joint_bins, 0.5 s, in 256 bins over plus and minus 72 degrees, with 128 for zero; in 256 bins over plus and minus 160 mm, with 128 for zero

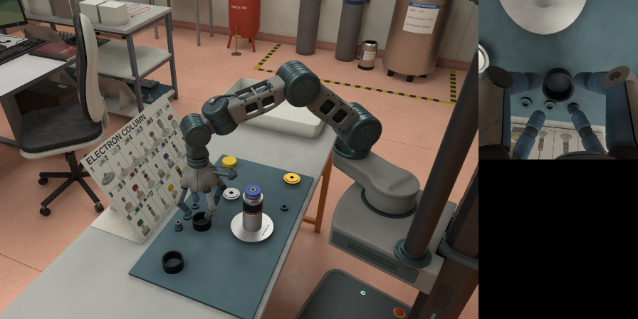R joints 19 -74 43 72 -1 65 -12, 493 335 91, -1 0 -100, 39 92 -1, 63, tips 0 -41 157, 41 0 157, 0 41 157, -41 0 157. Torso joints 566. Camera -106 949 890, 48 -64 -59, -80 -60 0

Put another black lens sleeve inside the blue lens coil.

127 129 131 128 128 125 127 100 128 128 128 128 128 128 128 128 128 128 128 128 128
